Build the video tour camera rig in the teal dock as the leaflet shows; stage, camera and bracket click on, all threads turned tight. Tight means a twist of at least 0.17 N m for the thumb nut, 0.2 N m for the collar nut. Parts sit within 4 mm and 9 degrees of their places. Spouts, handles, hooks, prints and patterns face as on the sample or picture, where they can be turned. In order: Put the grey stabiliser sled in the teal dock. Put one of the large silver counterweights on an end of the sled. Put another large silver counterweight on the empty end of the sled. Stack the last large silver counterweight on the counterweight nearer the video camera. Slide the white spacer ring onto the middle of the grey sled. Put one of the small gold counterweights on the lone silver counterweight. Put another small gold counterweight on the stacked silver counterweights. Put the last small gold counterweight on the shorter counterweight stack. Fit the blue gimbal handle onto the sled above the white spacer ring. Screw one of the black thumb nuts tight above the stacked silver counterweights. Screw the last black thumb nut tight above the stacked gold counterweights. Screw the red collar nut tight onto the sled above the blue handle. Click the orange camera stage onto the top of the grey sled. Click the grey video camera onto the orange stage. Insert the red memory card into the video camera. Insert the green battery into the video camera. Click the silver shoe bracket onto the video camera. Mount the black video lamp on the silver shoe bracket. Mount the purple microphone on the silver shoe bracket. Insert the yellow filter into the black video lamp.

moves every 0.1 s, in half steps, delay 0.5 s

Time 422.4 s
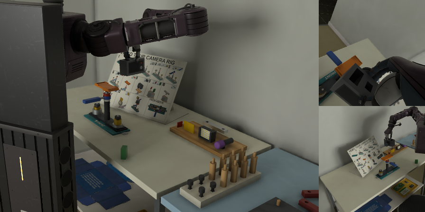C520 R468582615500600501424499565039t513515604i520566605m505566605r491536547l482535543e522534545

R468510493500460500500
R468510498500460500500
R469508502500462500500
R469508507500462500500
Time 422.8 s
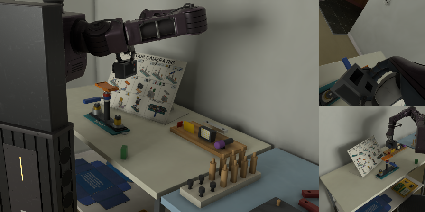C520 R461584611499600500409499543039t513515604i520566605m505566605r491536547l482535543e522534549

R469508511500462500500e480498556
R470510516500460500500
R470510520500460500500
R471510525500462500500
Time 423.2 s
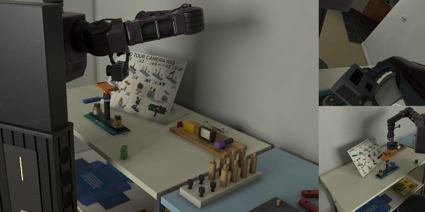C520 R456586610500600500401499517039t513515604i520566605m505566605r491536547l482535543e521534557

R472508526500462500500
R472510531500462500500
R472512531500460500500e457508565
R472514531502462499500
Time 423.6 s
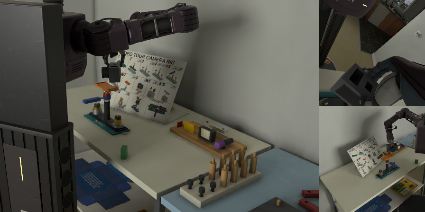C520 R450588613499600500401499490039t513515604i520566605m505566605r491536547l482535543e517535568

R472516531502462499500
R476522526502468499500
R482526520500474500500i498486498m500480492e466506537
R489518509
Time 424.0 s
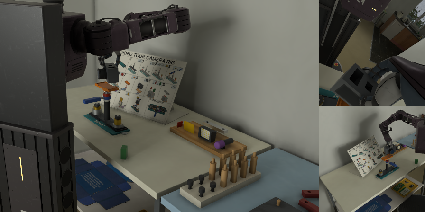C520 R445590618499600500407499464039t513515604i520566605m505566605r491536547l482535543e511537581

R495506503502494499500
hold
hold
hold
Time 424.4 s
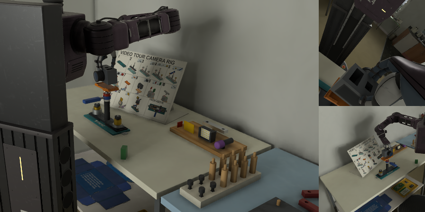C520 R440594624499600500418500442039t513515604i520566605m505566605r491536547l482535543e503540592

hold
R497504499493496500500
R497510502489492502500e483506518
R497514502489494502500e485500514
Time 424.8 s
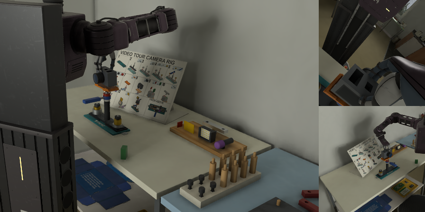C520 R440596625500600500421500439039t513515604i519566606m505565605r491536547l482535543e501540595

R498514501e491496508
Re497494502
R498502497
hold
hold
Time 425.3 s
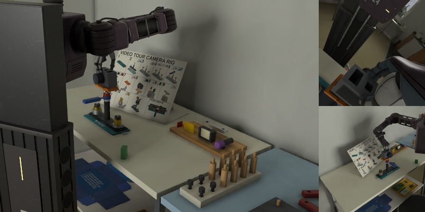C520 R440597625499600496423497437039t513515604i519566606m505565605r491536547l482535543e499541597

hold
R497506499t502538485i499484497m500478491
R497512499t502539484i499483497
R497518499
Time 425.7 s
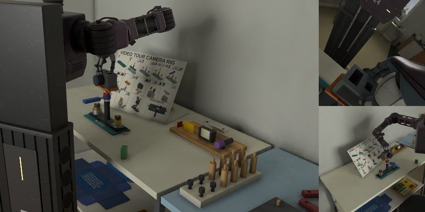C520 R440599626499600494423495436039t513515604i519566605m505565605r491536547l482535543e498540598

R497522499
Rt504539484i498480495m498479493
R500522500
hold
hold
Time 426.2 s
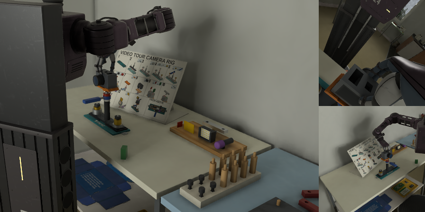C520 R440599625498600494423495436038t513515604i520566605m506565604r491536547l482535543e498540598

hold
R498514501
R498506501
R498500501
R498494501
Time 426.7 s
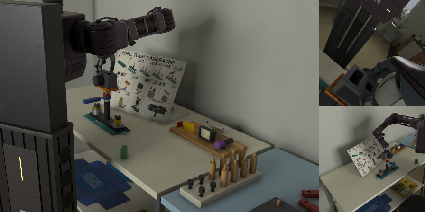C520 R440600625498600494423495436038t513515604i519566605m505565604r491536547l482535543e498541598

R497494499
hold
hold
Rt502521495i499490499m500489498
Rt500501500i500501500m500499500
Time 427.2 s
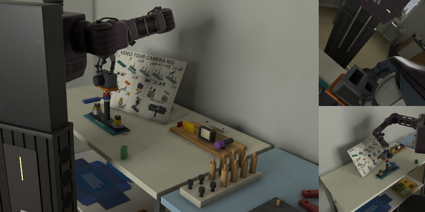C520 R440599625499600494423495436038t513515604i519566605m504565604r491536547l482535543e498540598

Rt500498500i500502500m500502500
Rt500496500i500504500m500504500
Rt500489499i500509500m500510500r500500501l500500501
Ri500508500m500508500r500498505l501497503
Rt500495500i500502500m501503500r500499504l500499504
Rt500501500r500499506l500499505
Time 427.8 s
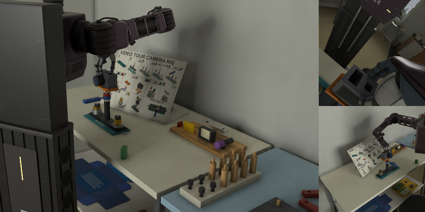C520 R440599625499600494423496436041t513513605i519567605m505566605r491536547l482535543e498540597

R497492499l500500504
R497478499i501499500m500499500r500499504l501499503
R502454499502502499500t500504500i501499500m500498500
R508430498499506498500t500501500m500499500e507458484
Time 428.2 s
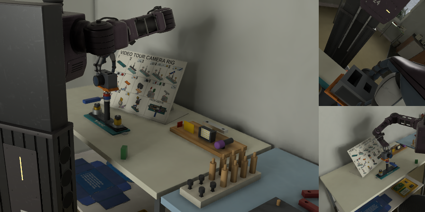C520 R440599626499600494423496436059t513503604i519575605m505575605r491535549l482534544e498540597

R525428495499516498500t500504500i500499500m500498500
R545452489496528498500t500510500i499495500m500495500r500500499l500500499
R560488487495536496500t500506500i500498500m500498500r501500500l500500501
R569518487494540494500t501515499i499492500m500492499r500500499l500500499e547506446
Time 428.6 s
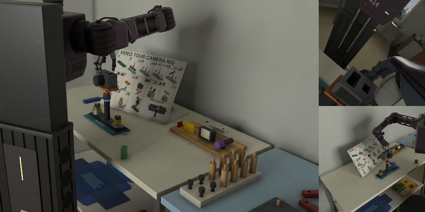C520 R440596626499600494423496436055t513505604i520573605m505573605r491534554l482533549e498539597

R570540488494540494500t500501500i500499500m500498500r500500501l500500501e546514444
R567548488493538497500t499496500i500499500e541520448
R567552488493538497500t499494501i501500500m500500501e537526450
R570554488493540497500m500499500e535526449
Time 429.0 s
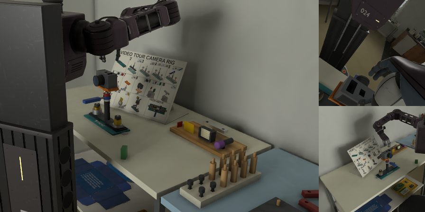C520 R446585624499600493415496447046t513512604i520570605m505570605r491534555l482533549e502532591

R570552488493540497500t500503500i500498500
R570552488493540497500t501513498i499494499m500494498r500500498l501500499
R567552488493540497500t500505499i499497499m500497499r500500499l501500500
R567554488495540499500t501516496i499491498m500491498r500500498l500501498
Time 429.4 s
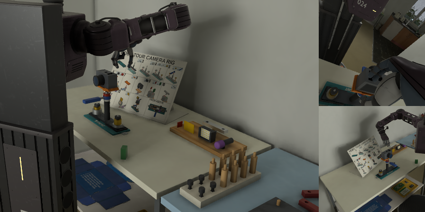C520 R460592622500599489404496472040t513515604i520567605m505567605r492534555l482533550e511535581

R569552487495540499500t500500501i500499500m500500501r500500501l500500501e518526456
R570552488495540499500t501509499i500496500m500496500r500500499l500500499e514520461
R568550489493538500500t500496501i501502501m500501501r500500501l500500501e512524465
R570552488493538500500t500508498i500495500m500494499r500500499l500500499e513536464
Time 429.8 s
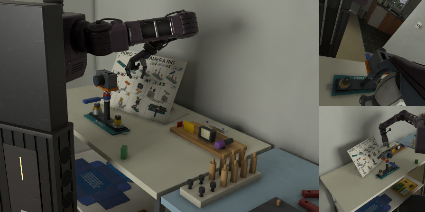C520 R475603619497599485400497499031t513520604i520563605m505563604r492534555l482533550e517540571

R569554487494540501500t499498501i500501501m500500501r500500501l500500501
R569554487496540500500t500508498i500496499m500496499r500500499l500500499
R569554487494540501500t500498501i500499500m500500501r500500501l500500501
R570554488494538501500t501508498i500494499m500494499r500500499l501500499
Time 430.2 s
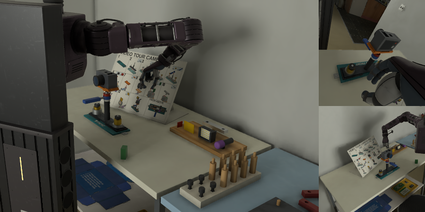C520 R489614617493598482404498527020t513526603i519559605m505559604r492534554l482533549e521545562

R570556488494538501500t499495502i500498501m500498501r500500501l501500501
R570560488495540503500t500499501i500500501m500499500
R561558489497536502500t500507498i500497499m500496499r500500499l500500499e494548490
R548554490498528501500t500501500i500499500m500499500r500500501l500500501e492548495
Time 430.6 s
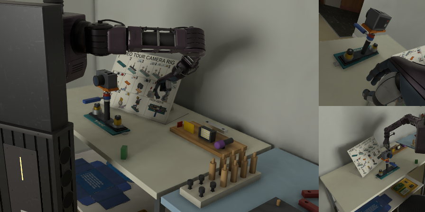C520 R503624614486597480414499552015t513530603i520557605m505556604r492534554l482533549e523552555

R530540491497518499500t500496501m500500501e493536500
Rl500500501
R500504500
hold
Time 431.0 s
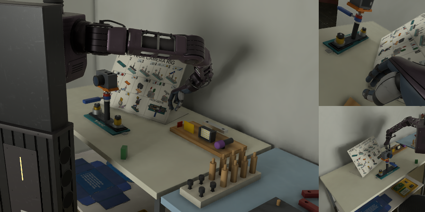C520 R516636612478596481431499573013t513529604i520555605m505554605r492534555l482533550e523559553

hold
R498504501500508500500
R499512503502514499500e500514488
R499522503502516499500e497520488
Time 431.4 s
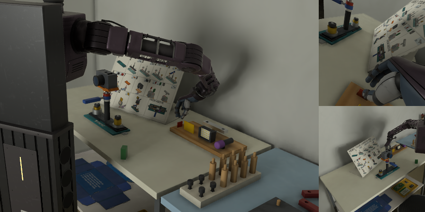C520 R522643610476595482439500580013t513527604i520553605m505553605r492534556l482533550e521566553

R500530500502512499500t500503500i500495500m500496500e495526496
R498530501t500505499i500498500m500497499r500500499
R497524499t500503500i500496500m500497500r500501500
R497512499t500505499i500498499m500497499r500500499
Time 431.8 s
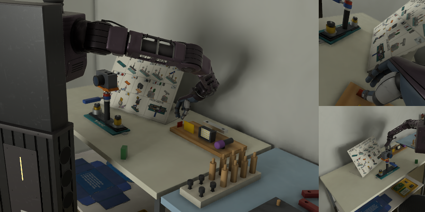C520 R522643611476595482442500581015t513526604i520553605m505553605r492534556l482533550e521566553

Rt500499500i501500500m500501500r500500501
Rt500505499i500497499m500497499r500500499l500500499
Rt500502501i500497501m500496501r500500501l501500500
hold
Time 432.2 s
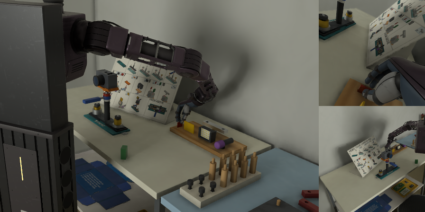C520 R522649611475596485447500585009t513529604i520551605m505550605r492534555l482533550e520570552

Rt500497500i500496500m500501500
Rt500501499m500498499
R497500499t500508497i499497498m499496498r500500499l500500499
Rt501515495i499495498m499492497r500500497l500500498
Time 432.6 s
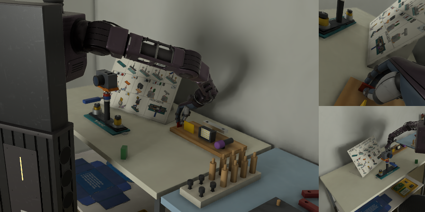C520 R522650611475596485447500585004t513532604i520548605m505548605r492534555l482533550e520571552

Rt502518493i498494497m499492496
Rt502516494l500500498
Rt502515494i498493497r500500498l500500498
Rm500492496r500500498
